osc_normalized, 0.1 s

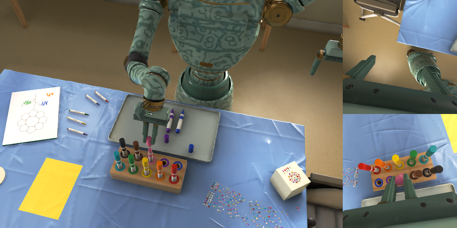R 683 -119 176, 49 -1 -87, -2 -100 0, 18. L 363 440 304, 0 0 -100, 0 -100 0, 110. Base. Camera 1195 73 1046, -58 -13 -80, -23 97 1

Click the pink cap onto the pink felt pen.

[0.004, -0.001, -0.001, 0.000, 0.000, 0.000, 0.99, 0.000, 0.000, 0.000, 0.000, 0.000, 0.000, -1.00, 0.000, 0.000, 0.000]
